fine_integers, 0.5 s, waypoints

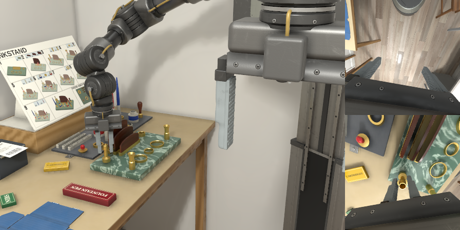R 407 -448 869, 0 0 -100, -92 40 0, 25. L 570 394 1233, 0 0 -100, -50 87 0, 110. Base. Camera 858 634 1398, -51 -79 -34, -83 55 -1
40715,-44808,86903,17219,-26250,11,2490,56955,39421,123334,-8059,30361,-68,11000,0,0,0

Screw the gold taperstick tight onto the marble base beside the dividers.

40685,-44606,86976,-51,-31428,76,1510,56887,39511,123318,-8059,30360,-83,11000,-13,0,5
